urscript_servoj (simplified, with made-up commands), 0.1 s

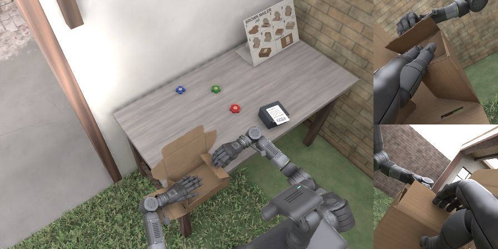R joints 46 20 -24 74 115 -83 -75, 500 -46 872, -9 75 -65, -8 64 76, 61, tips 15 9 125, 21 84 125, 4 85 125, -13 85 122, -28 87 109. L joints 34 34 -20 86 104 -79 -65, 468 147 788, -5 -51 -86, -14 86 -50, 30, tips 55 -104 75, 27 -144 96, 4 -153 102, -18 -145 97, -40 -123 85. Torso joints 217. Base. Camera -31 385 2153, 52 -26 -81, -48 -87 -3
right: servoj([0.7973, 0.3545, -0.4121, 1.2874, 2.0139, -1.4409, -1.3142])
right: rq_move(94)
right: set_thumb([0.015, 0.009, 0.125])
right: set_index([0.021, 0.084, 0.125])
right: set_middle([0.004, 0.085, 0.125])
right: set_ring([-0.013, 0.085, 0.122])
right: set_little([-0.028, 0.087, 0.109])
left: servoj([0.5929, 0.5927, -0.3556, 1.4977, 1.8068, -1.3828, -1.1354])
left: rq_move(176)
left: set_thumb([0.055, -0.104, 0.075])
left: set_index([0.027, -0.144, 0.096])
left: set_middle([0.004, -0.153, 0.102])
left: set_ring([-0.018, -0.145, 0.097])
left: set_little([-0.040, -0.123, 0.085])
set_torso([0.217])
set_base([0.000, 0.000, 0.0000])

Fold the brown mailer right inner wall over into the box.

right: servoj([0.8378, 0.3792, -0.4731, 1.3522, 1.9171, -1.4069, -1.2257])
right: rq_move(93)
right: set_middle([0.004, 0.086, 0.126])
right: set_little([-0.027, 0.087, 0.109])
left: servoj([0.5822, 0.5875, -0.3561, 1.4876, 1.8049, -1.3794, -1.1510])
left: rq_move(172)
left: set_thumb([0.057, -0.103, 0.076])
left: set_index([0.028, -0.144, 0.096])
set_base([0.000, 0.000, 0.0002])
